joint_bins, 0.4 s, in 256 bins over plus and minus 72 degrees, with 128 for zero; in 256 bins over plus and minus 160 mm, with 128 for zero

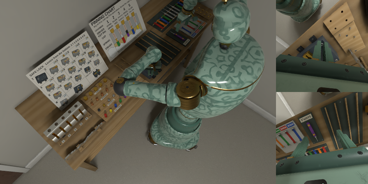R joints 119 69 -118 126 -116 97 -144, 370 -305 1048, 0 0 -100, 17 99 0, 83. L joints 76 26 -95 116 101 -104 71, 345 66 918, -1 0 -100, 80 61 -1, 8. Torso joints 378. Base. Camera 28 653 1950, 25 -37 -89, -78 -63 4

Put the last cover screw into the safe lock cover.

128 128 128 128 128 128 128 192 123 128 134 128 128 121 40 16 128 128 128 128
